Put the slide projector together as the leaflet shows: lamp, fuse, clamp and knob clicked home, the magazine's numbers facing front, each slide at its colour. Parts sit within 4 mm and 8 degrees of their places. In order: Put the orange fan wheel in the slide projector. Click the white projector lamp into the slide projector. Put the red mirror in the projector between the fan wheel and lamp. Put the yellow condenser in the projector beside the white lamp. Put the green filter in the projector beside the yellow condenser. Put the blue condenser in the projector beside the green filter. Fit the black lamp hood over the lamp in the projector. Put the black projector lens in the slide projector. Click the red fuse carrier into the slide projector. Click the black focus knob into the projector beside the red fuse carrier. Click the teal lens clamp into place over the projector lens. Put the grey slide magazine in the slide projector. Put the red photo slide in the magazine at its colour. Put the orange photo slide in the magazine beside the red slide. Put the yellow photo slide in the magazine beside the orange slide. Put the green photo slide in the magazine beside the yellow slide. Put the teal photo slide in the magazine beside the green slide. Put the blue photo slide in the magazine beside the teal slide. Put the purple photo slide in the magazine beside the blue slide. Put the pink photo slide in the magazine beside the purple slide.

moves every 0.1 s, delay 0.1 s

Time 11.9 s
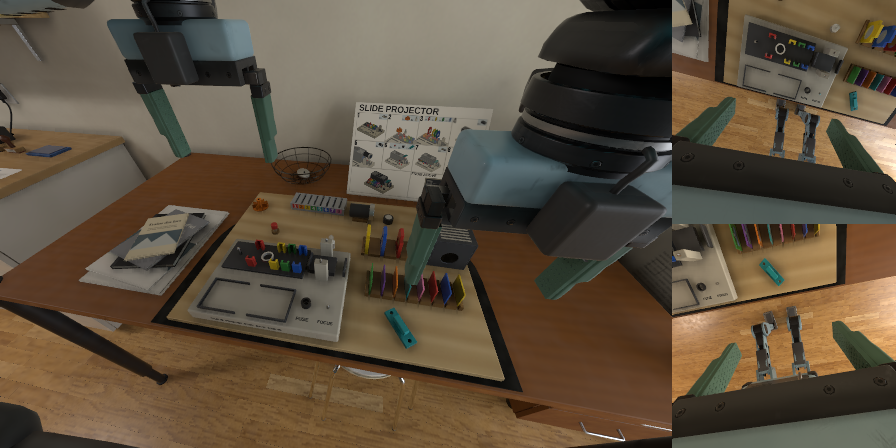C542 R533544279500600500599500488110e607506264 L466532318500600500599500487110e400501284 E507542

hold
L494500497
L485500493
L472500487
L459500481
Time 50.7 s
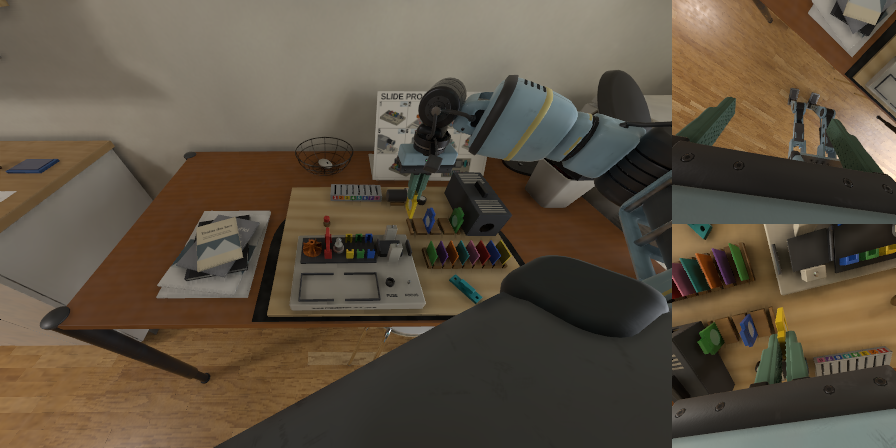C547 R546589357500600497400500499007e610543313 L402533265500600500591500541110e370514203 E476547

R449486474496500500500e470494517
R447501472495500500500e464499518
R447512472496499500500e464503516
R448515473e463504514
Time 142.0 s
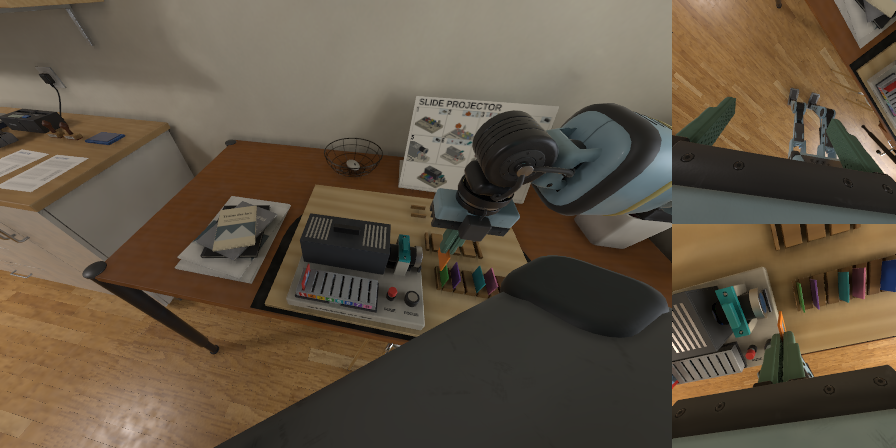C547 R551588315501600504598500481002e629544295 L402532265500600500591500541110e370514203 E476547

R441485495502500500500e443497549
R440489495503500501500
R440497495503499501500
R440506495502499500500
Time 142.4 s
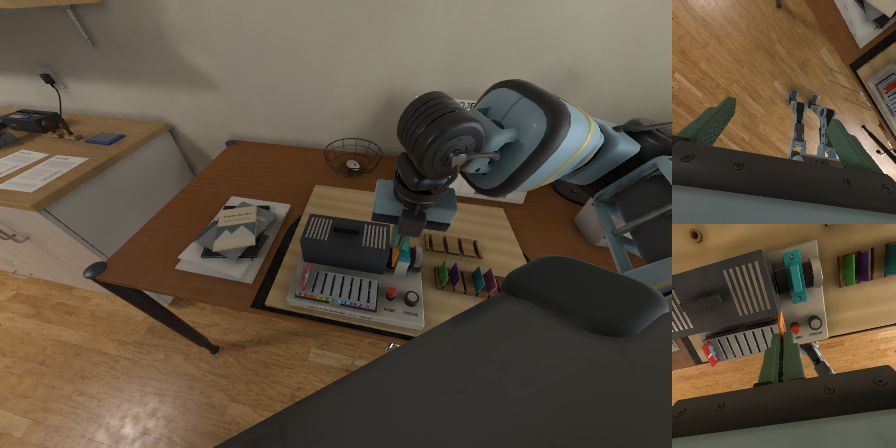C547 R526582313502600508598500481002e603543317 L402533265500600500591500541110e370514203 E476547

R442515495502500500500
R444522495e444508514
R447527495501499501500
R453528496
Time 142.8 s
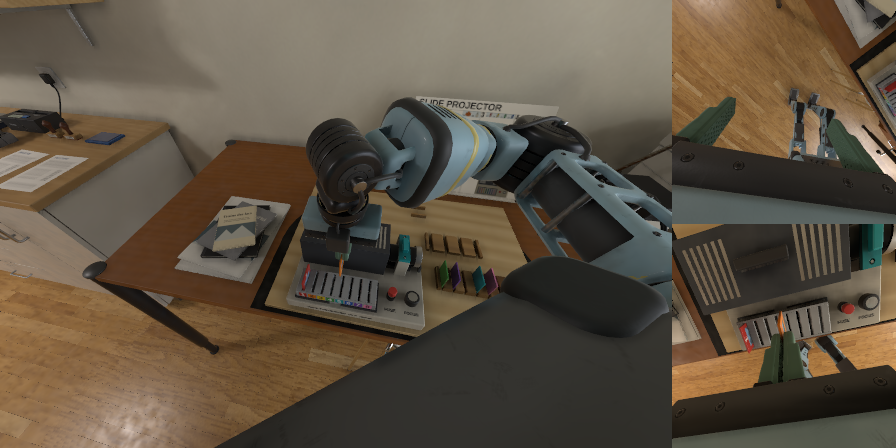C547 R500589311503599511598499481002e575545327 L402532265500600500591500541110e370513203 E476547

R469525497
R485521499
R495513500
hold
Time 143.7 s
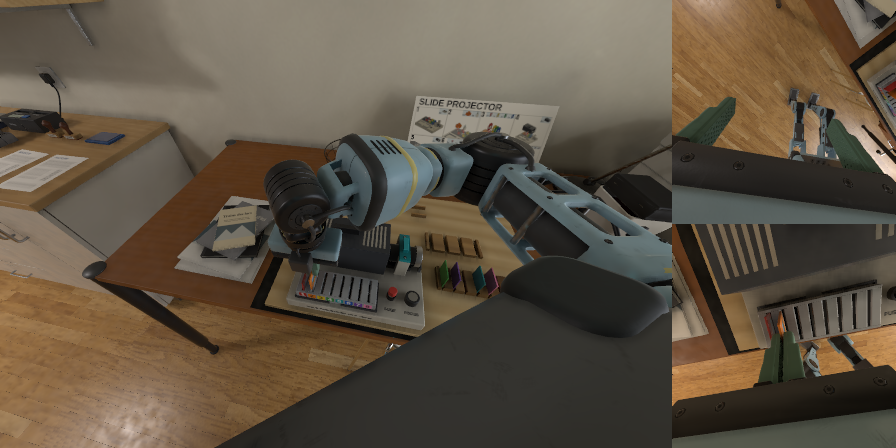C547 R489600310502599511598500482002e561551327 L402532265500600500591500541110e370513203 E476547

R500505500
R499503498
R499502496
R500503497499500500500
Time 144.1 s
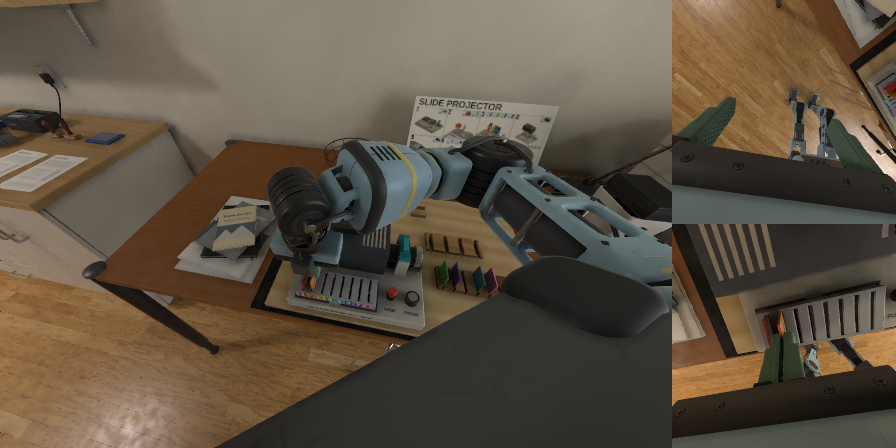C547 R489602310502599512598500482002e561552327 L402532265500600500591500541110e370514203 E476547

R500505499498500500500
R501507502495500501500
R501509503492500502500
R501510503493500501500
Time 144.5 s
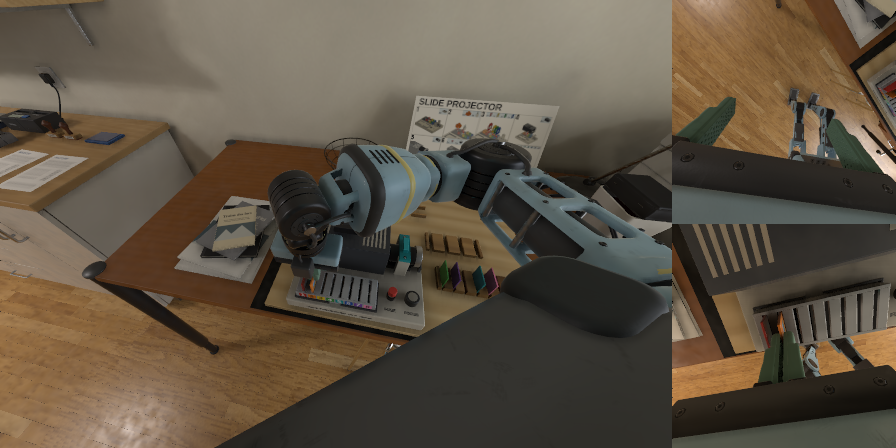C547 R489604310502600508598500482002e562554327 L402532265500600500591500541110e370513203 E476547

R501510502496500500500
R500506501498500500500
hold
hold
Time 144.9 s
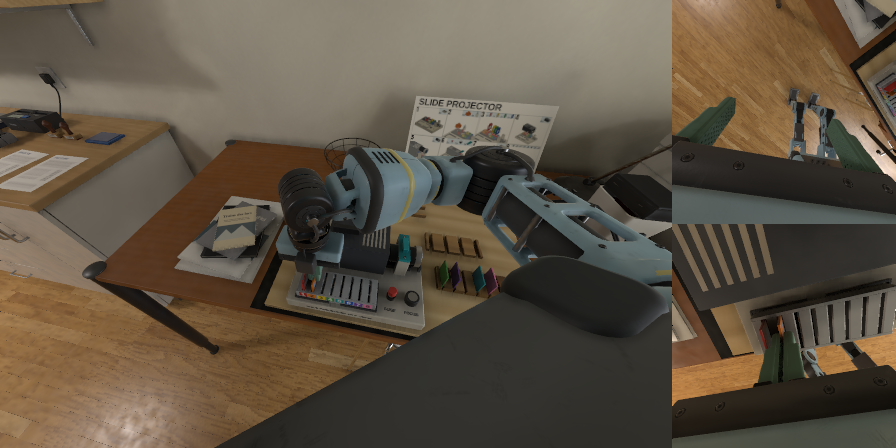C547 R489607311500600501598500482002e564556327 L402532265500600500591500541110e370514203 E476547

hold
R500504500500500500510
hold
hold
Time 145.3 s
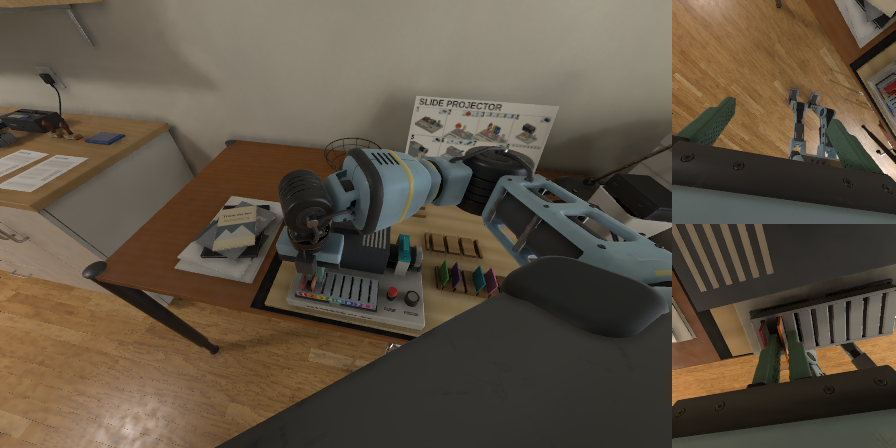C547 R489608311501600501598500482012e564556327 L402532265500600500591500541110e370513203 E476547

hold
R500494500
R501484500499500500500
R512476501
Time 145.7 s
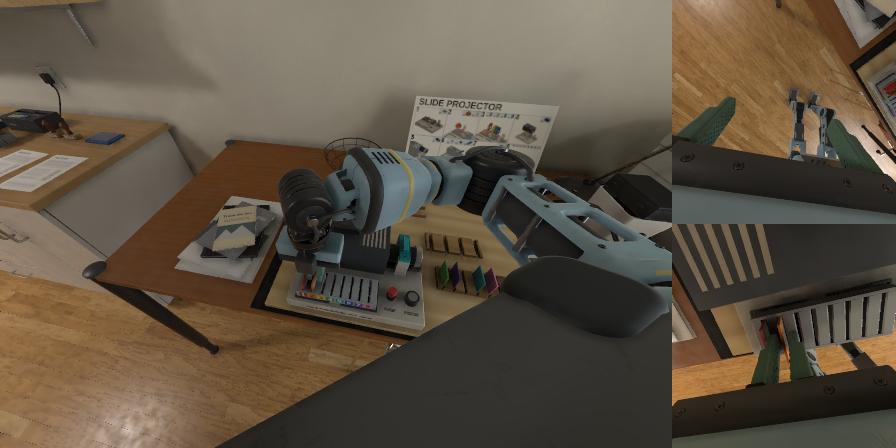C547 R489606311500600501598500482012e564556327 L402532265500600500591500541110e370513203 E476547

R530472504
R546474506
R556480506
R560486506e562489484
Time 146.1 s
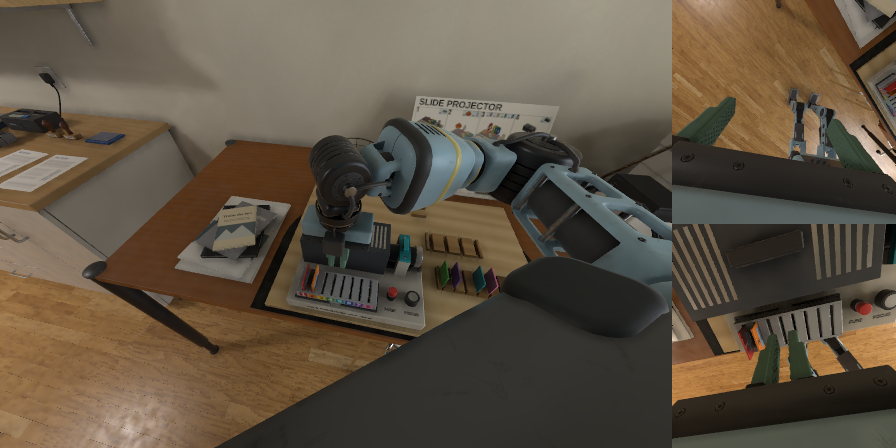C547 R504595312500600500598500482012e576551326 L402532265500600500591500541110e370514203 E476547

R560489506e563489478
R561493506e562492471
R561500506e561495464
R561506506
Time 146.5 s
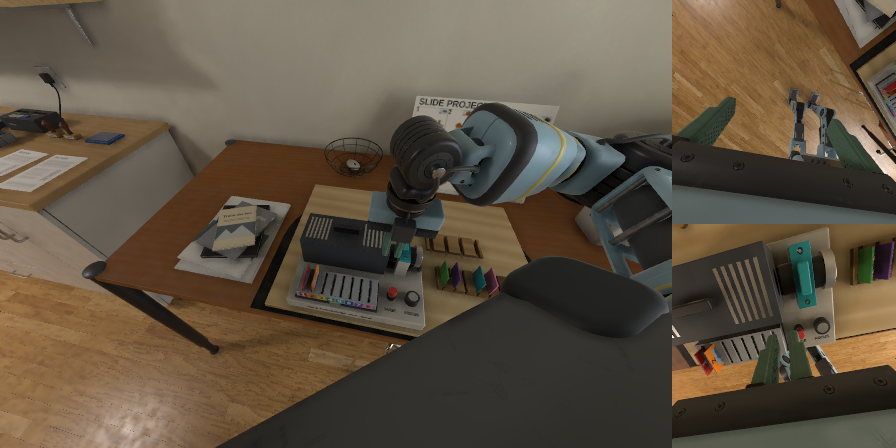C547 R531590315499600500598501482012e604546316 L402532264500600500591500541110e370513203 E476547

R561510506500500499500
R561513504
R560513502
R561513499
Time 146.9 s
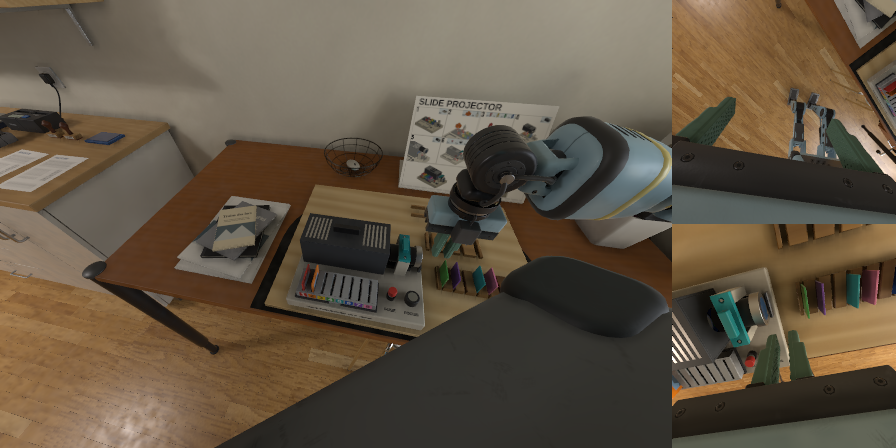C547 R558595317499600500598501482012e628545295 L402532265500600500591500541110e370514203 E476547

R561513495500501499500
R560512492e522487441
R560512491500500499500e517488441
R559512491e510488447
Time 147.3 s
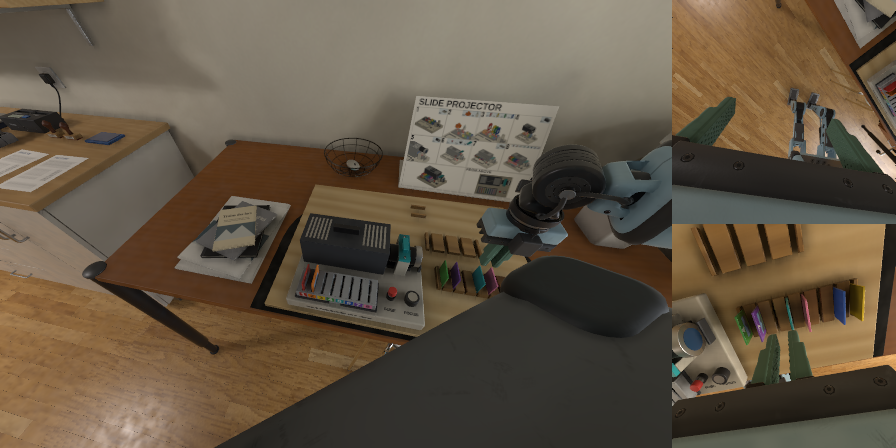C547 R584601315499600500598501481012e642539269 L402532265500600500591500541110e370514203 E476547

R559513490499500499500e506488452
R548515492e503491465
R531520495e501496482
R516522498e500499496
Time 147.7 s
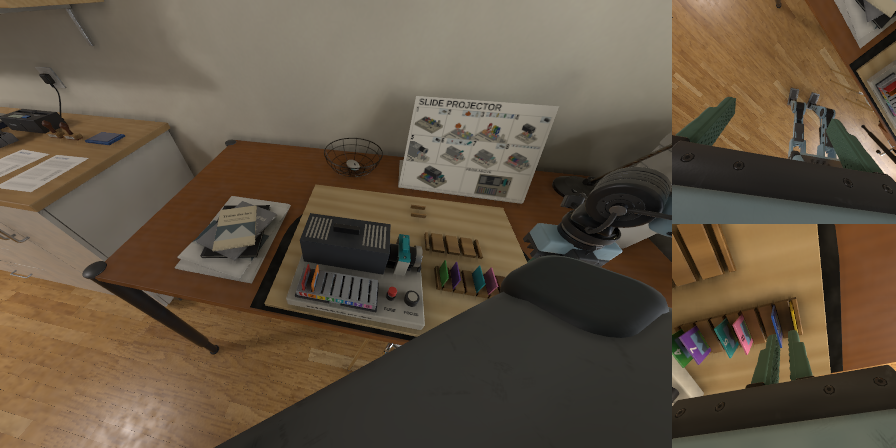C547 R607608311499600500598500481012e645534248 L402532265500600500591500541110e370514203 E476547

R506521499e500501503
R501515500
hold
hold
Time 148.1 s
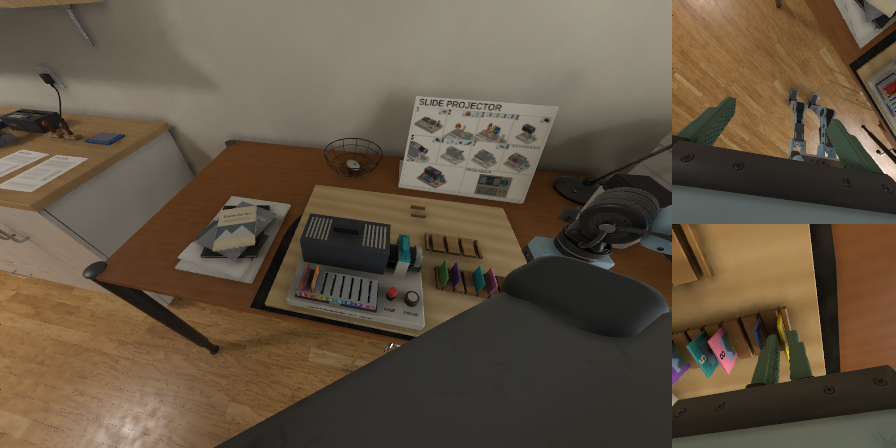C547 R610616311500600499598500481012e646534248 L402532265500600500591500541110e370514203 E476547

hold
R499500500
R500500500500500500497
R500500500
R500500500500500500497
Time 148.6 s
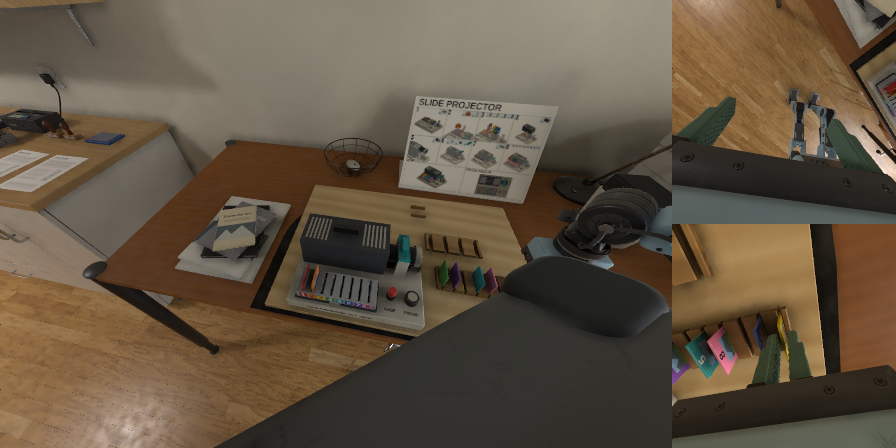C547 R610616311500600499598500481008e646534248 L402533265500600500591500541110e370514203 E476547

R500500500500500500497
hold
R500500500500500500497
hold
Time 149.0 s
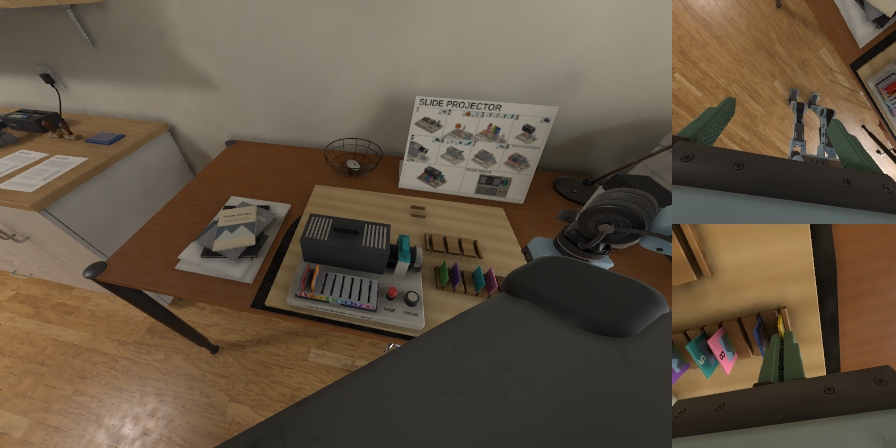C547 R610616311500600499598500481002e646534248 L402532265500600500591500541110e370514203 E476547

hold
R500499500500500500505
R500491500
R500480500
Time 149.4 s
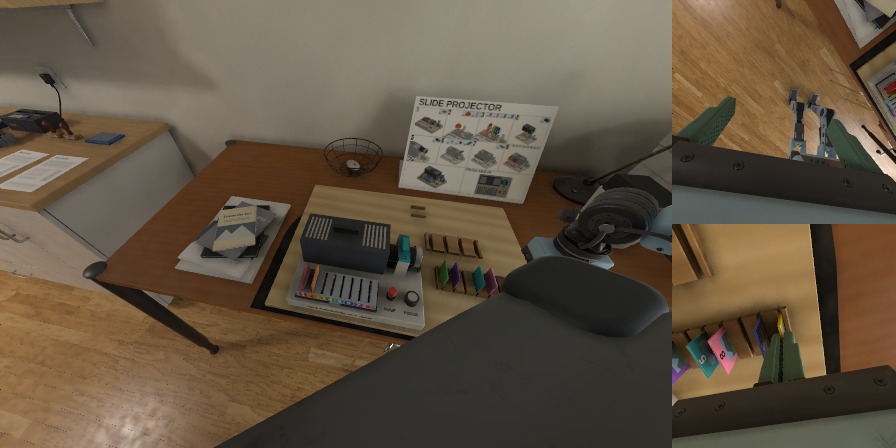C547 R610614311500600500598500481002e645534247 L402532265500600500591500541110e370514203 E476547

R497466500
R491456502e500501496
R472461505
R453473508500500500500
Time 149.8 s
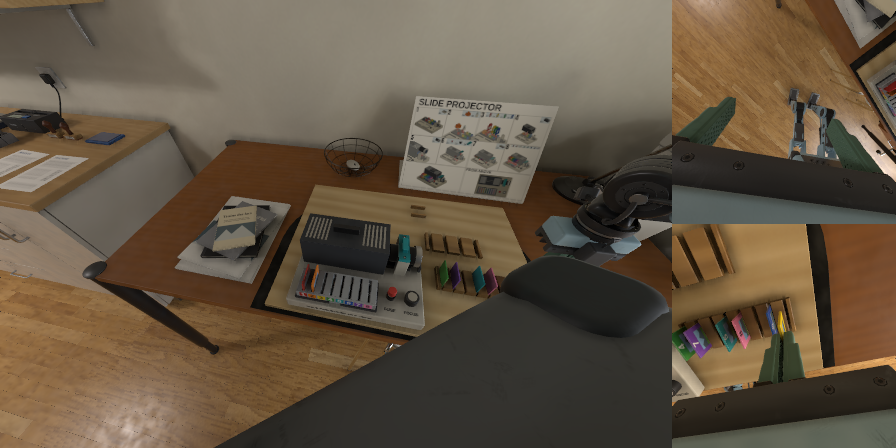C547 R606599311500600500598500481002e646533245 L402532265500600500591500541110e370514203 E476547

R442482510501500500500
R439487510
R438489510502500501500
R439489509
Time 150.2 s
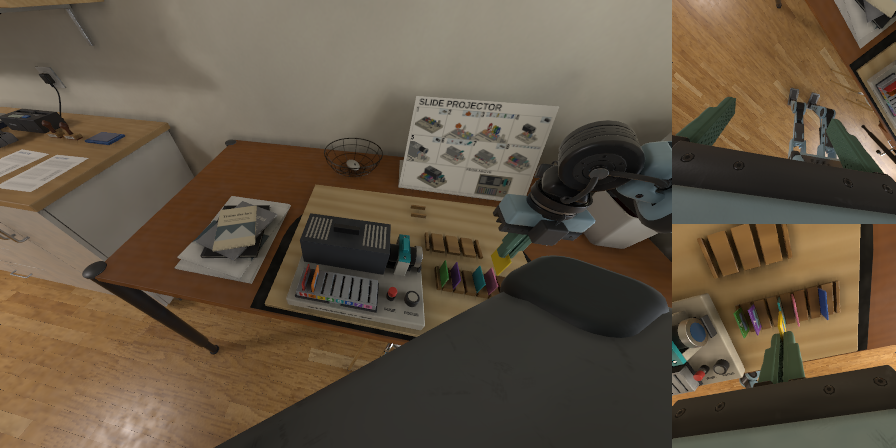C547 R581591315501600501598500481002e643537265 L402532265500600500591500541110e370514203 E476547

R439488507502500500500
R438488504503500500500
R438489498e456510560
R438489493502500501500e448505556
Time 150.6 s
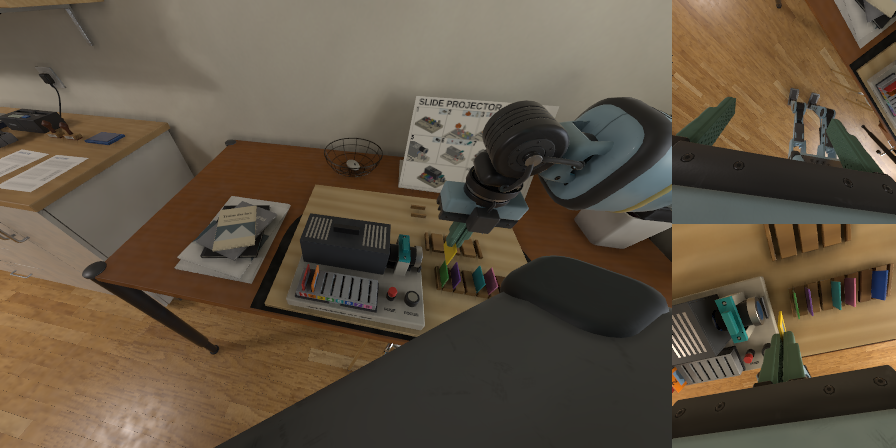C547 R554586317501600504598500481002e630544293 L402532265500600500591500541110e370514203 E476547

R439489492502500501500e443502550
R439491492502499501500e438501544
R438493491e435491537
R439497491502500500500e435488530
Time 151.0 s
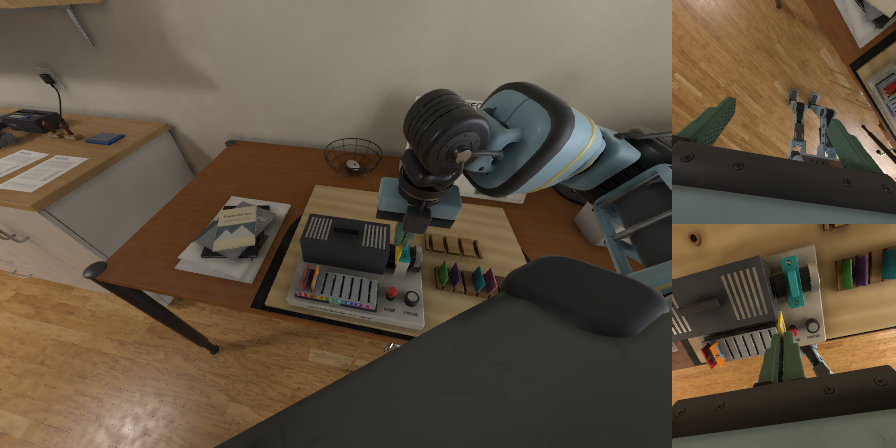C547 R527582314501600507598500482002e605545316 L402533265500600500591500541110e370514203 E476547

R438498491e436483523
R441501491501499501500e439486515
R450508492501499501500e448494508
R463519494
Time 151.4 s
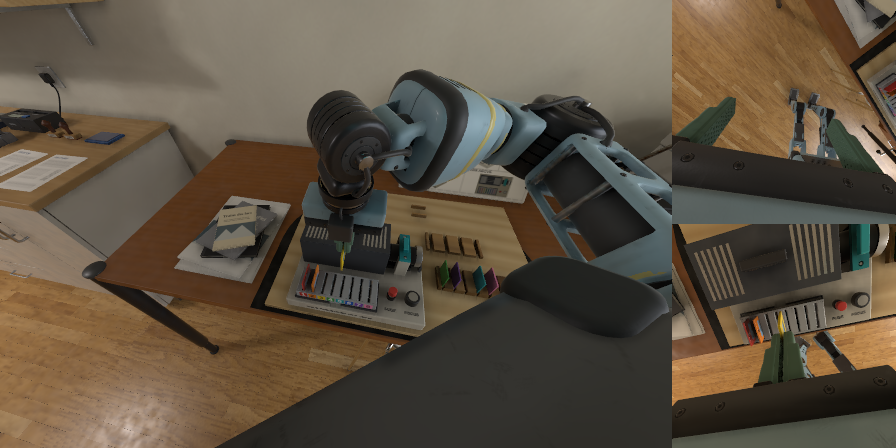C547 R501581310502600510598500482002e576538327 L402532265500600500591500541110e370513203 E476547

R480529497
R494536499
R500532500
R501524499
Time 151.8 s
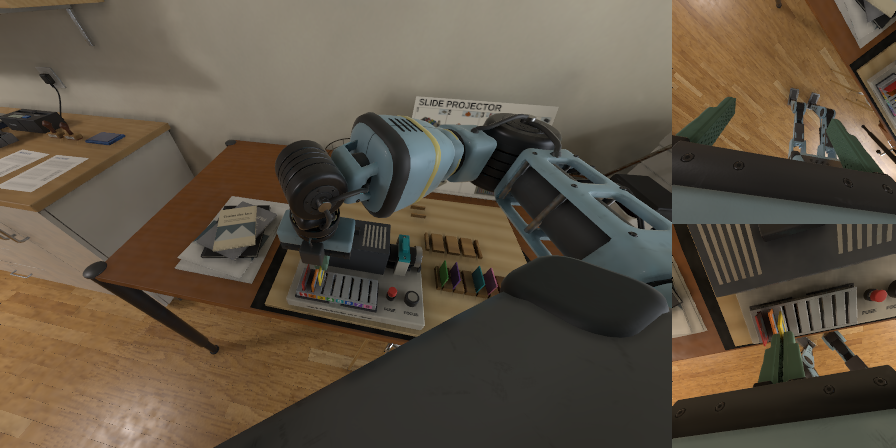C547 R494595309502599510598500482002e566544328 L402533265500600500591500541110e370514203 E476547

R500513499
R500504500
hold
hold
R501503501
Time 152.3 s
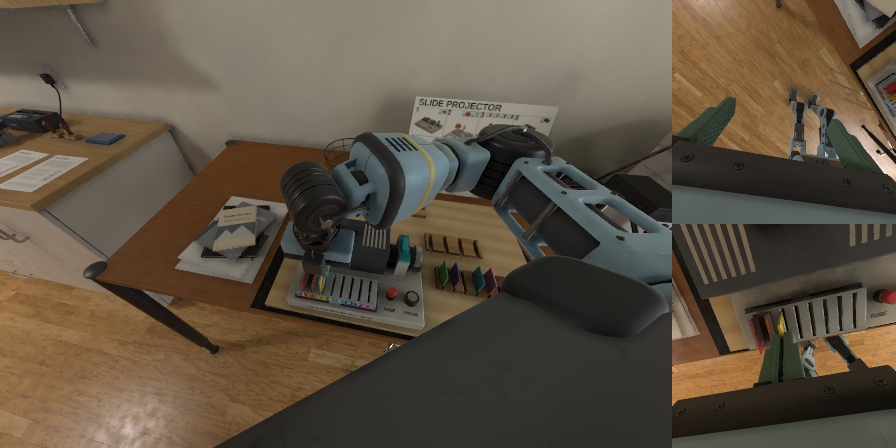C547 R494600309501599510598500482002e566548328 L402533265500600500591500541110e370514203 E476547

R502506502
R502506501
R500505500
R499504498
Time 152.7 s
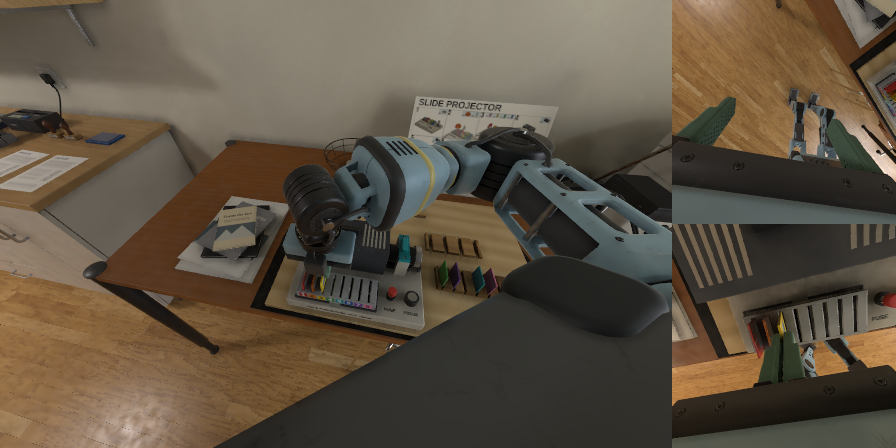C547 R494601310501599510598500482002e567549327 L402533265500600500591500541110e370514203 E476547

R499503496
R500503497499500500500
R500505499498500500500
R500507502495500501500
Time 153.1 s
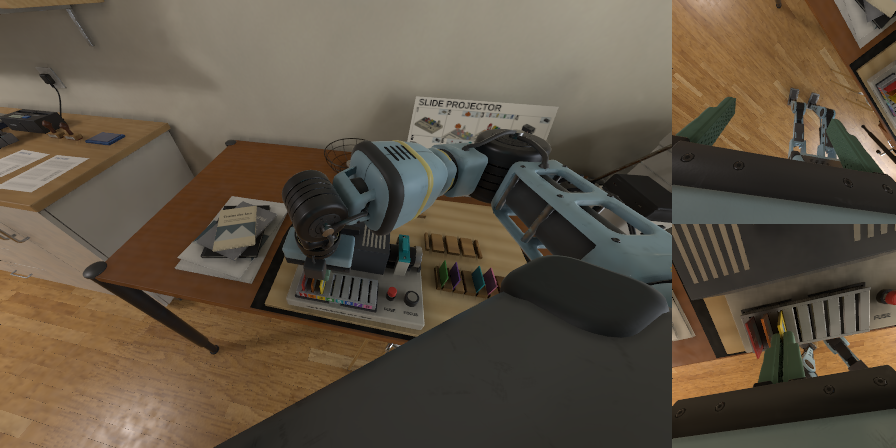C547 R494603309502599510598500482002e566550327 L402533265500600500591500541110e370514203 E476547

R501509503492500501500
R501510503493500501500
R501509502496500501500
R500506501
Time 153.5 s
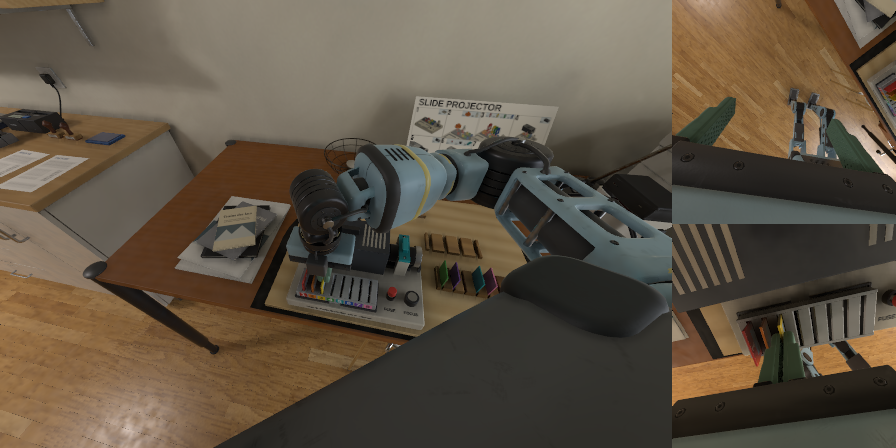C547 R494607310500600501598500482002e569553327 L402533265500600500591500541110e370514203 E476547

hold
hold
hold
R500504500500500500510
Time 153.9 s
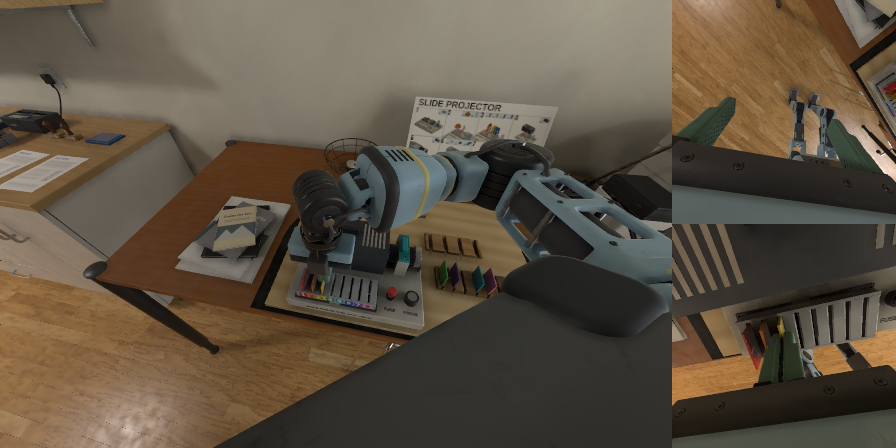C547 R494607310500600500598500482002e569554327 L402533265500600500591500541110e370514203 E476547

hold
hold
hold
R501493500
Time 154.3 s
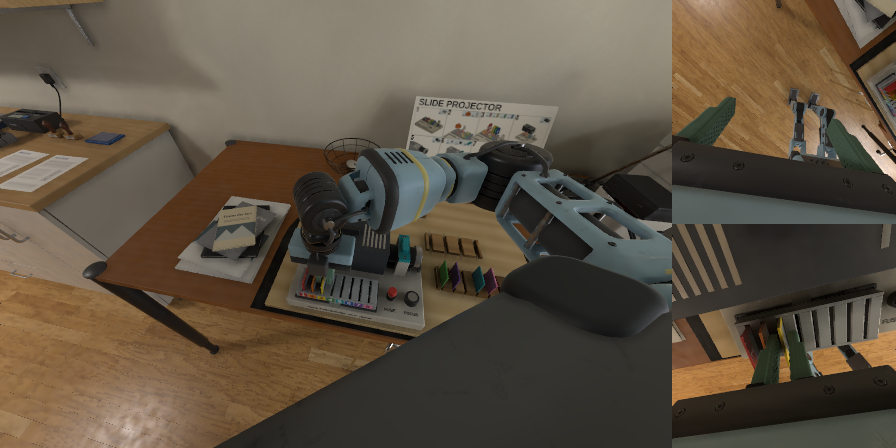C547 R494608310500600500598500482012e570554327 L402533265500600500591500541110e370514203 E476547

R501483500
R512474502
R533470505
R550473507500501499500e551482492
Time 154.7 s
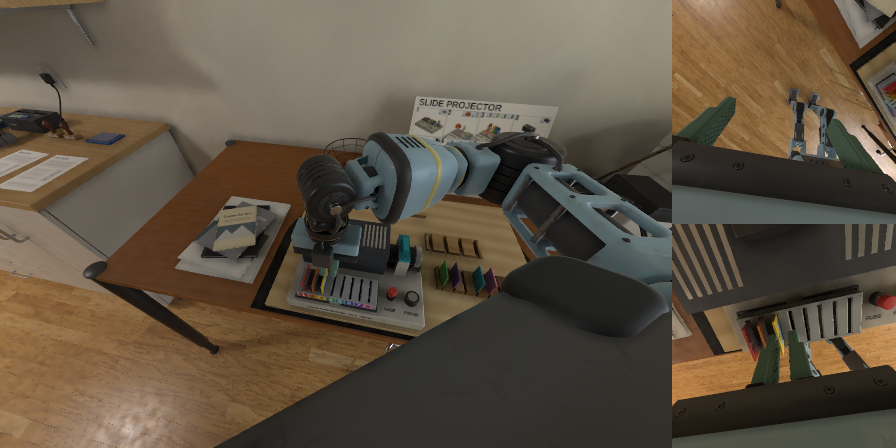C547 R498600311500600500598500482012e572551327 L402533265500600500591500541110e370514203 E476547

R559479508e560485485
R561486508e563491478
R563492509e564494470
R564498509e564498462
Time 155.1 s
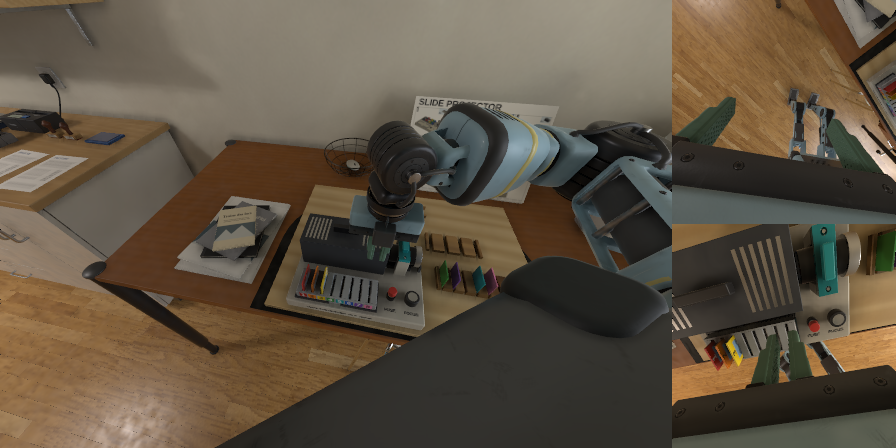C547 R524591314500600500598500481012e597544320 L402532264500600500591500541110e370513203 E476547

R564505508e560499455
R563513507
R560515508500501499500
R551518507
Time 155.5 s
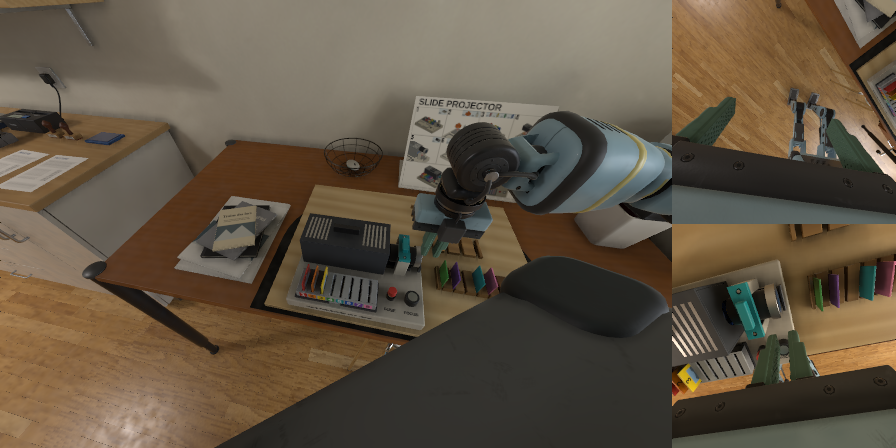C547 R551595317499600499598501481012e624544301 L402532265500600500591500541110e370514203 E476547

R536526505
R519531502
R507534501
R501531500
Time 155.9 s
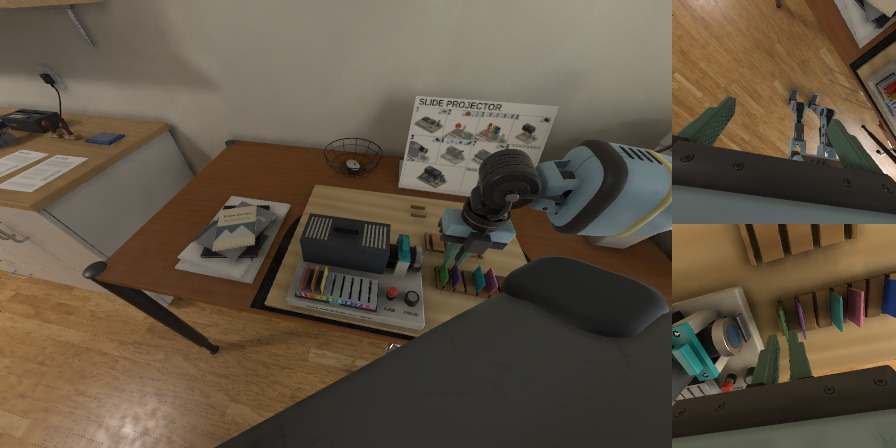C547 R565606319500600499598500480012e634544287 L402532265500600500591500541110e370514203 E476547

R499524500
R499516500
hold
hold
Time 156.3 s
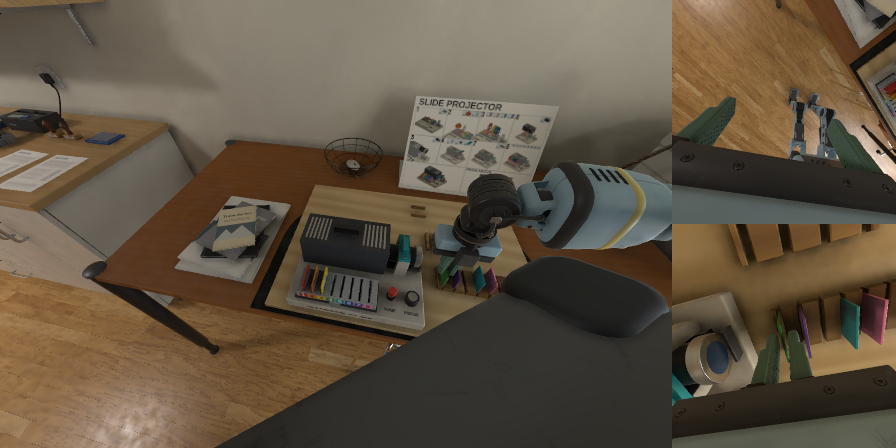C547 R565616319500600499598500480012e634546288 L402532265500600500591500541110e370514203 E476547

hold
hold
R500500500500499500497
R500500500500499500497
R500500500500500500497
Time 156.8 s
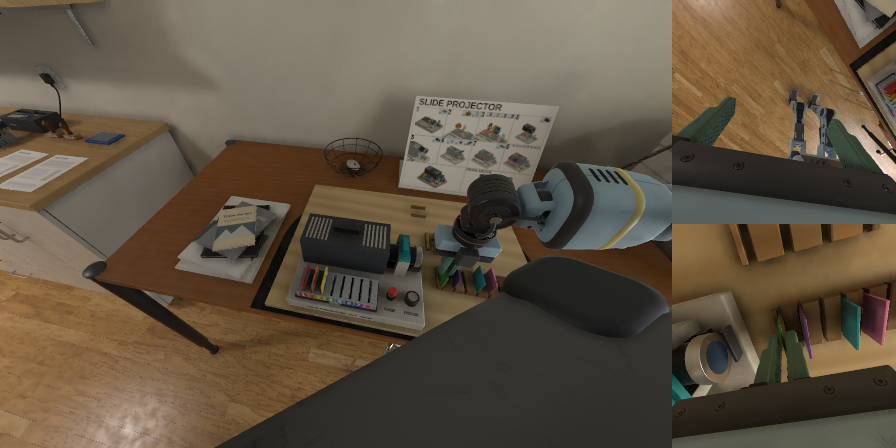C547 R565616319500600500598500481008e634546288 L402532265500600500591500541110e370514203 E476547

hold
R500499500500500500497
R500491500
R500480500
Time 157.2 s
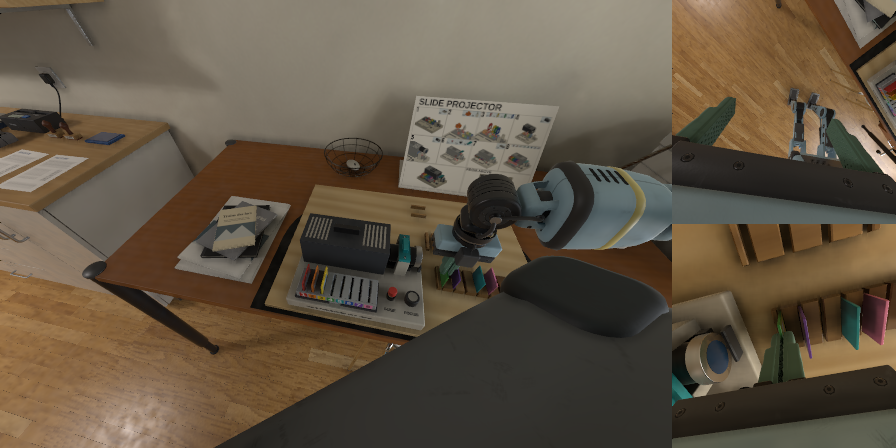C547 R565615319500600500598500481002e634546288 L402532265500600500591500541110e370514203 E476547

R500466500500500500505
R499454500
R493449499501501499500
R483451498502501499500
